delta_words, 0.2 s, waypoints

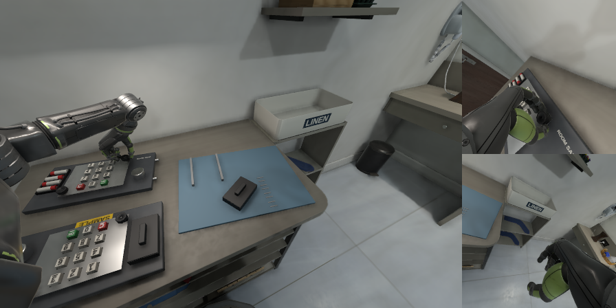R 436 233 172, 0 100 -1, 18 1 98, 28, tips 15 17 124, 15 77 125, 6 43 74, -10 40 66, -21 39 60. L -401 418 473, 0 100 1, 99 0 11, 31, tips 15 -24 124, 24 -70 126, 6 -70 125, -10 -40 66, -21 -39 59. Base. Head 10 41. Camera 468, 0 65 76, 100 0 0

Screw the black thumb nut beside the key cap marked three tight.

R right 0 open 1t500500500m500500500r500500500l500500500 L right 1 ccw 4 open 1t500500500i500500500m500500500r500500500l500500500 B500500500
